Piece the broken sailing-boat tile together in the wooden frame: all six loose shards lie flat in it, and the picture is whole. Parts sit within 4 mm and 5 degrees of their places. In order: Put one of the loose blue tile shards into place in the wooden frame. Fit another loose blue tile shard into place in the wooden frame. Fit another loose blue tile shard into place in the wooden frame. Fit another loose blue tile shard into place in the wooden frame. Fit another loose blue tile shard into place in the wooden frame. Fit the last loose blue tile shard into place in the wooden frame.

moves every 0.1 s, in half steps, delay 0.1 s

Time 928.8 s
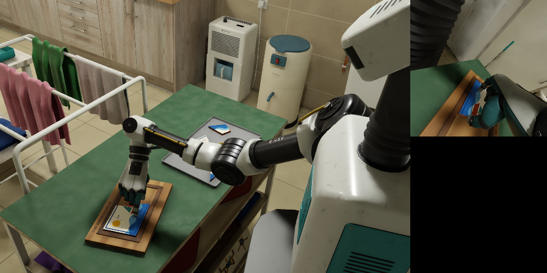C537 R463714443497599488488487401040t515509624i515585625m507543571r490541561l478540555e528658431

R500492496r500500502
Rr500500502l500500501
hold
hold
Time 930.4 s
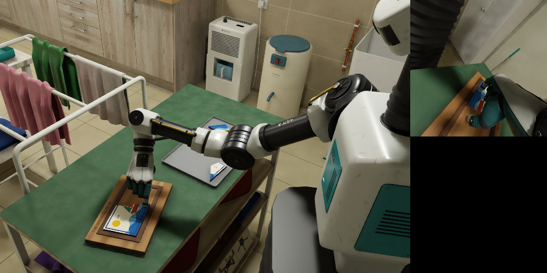C537 R468712451499599487501487401040t515509624i515585625m507543574r490540566l478539559e534658446

B480457532
B480457532
B480457532
B480457532
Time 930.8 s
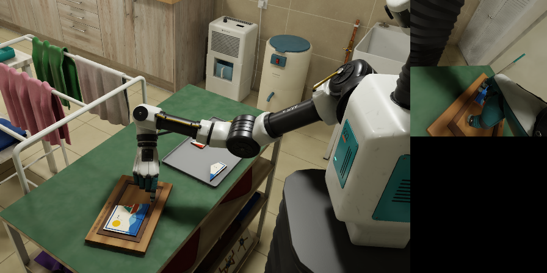C537 R471712457500599487510487401040t515509624i515585625m507543574r490540566l478539559e538658458

B481458532
B482460530
B483461528
B484465525
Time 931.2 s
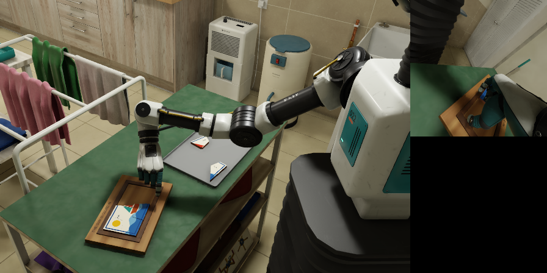C537 R474712463501599487520487403040t515509624i515585625m507543574r490540566l478539559e540658471

B485468524
B487473521
B489476518
B491480515
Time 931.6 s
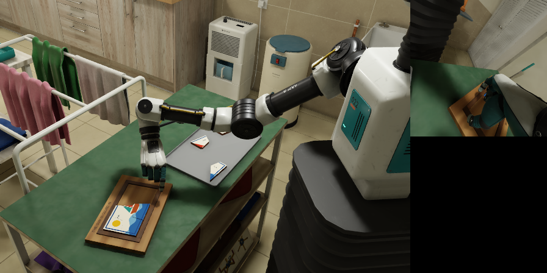C537 R475712468502599487526487404040t515509624i515585625m507543574r490540566l478539559e541658480

B493485511
B495490508
B497495504
hold
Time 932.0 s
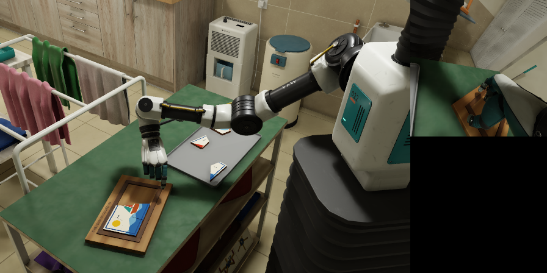C537 R476712470503599487529487405040t515509624i515585625m507543574r490540566l478539559e541658485

hold
hold
hold
hold
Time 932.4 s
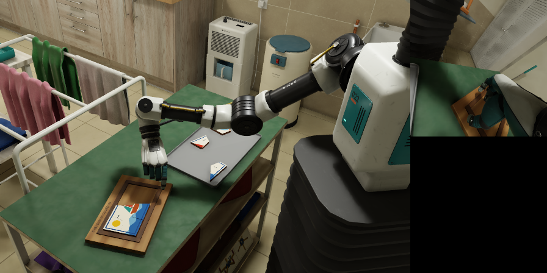C537 R476712470503599488529487405040t515509624i515585625m507543574r490540566l478539559e541658485

hold
hold
hold
R504496500t500499500i500501500
R513496515t500498500i500502500
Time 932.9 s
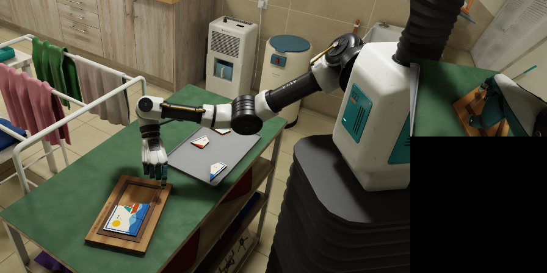C537 R476712470503599487529487405040t515509624i515585625m507543574r490540566l478539559e541658485

R525498536502498500500
R541502567
R555502590504496502500
R567504611504496502500
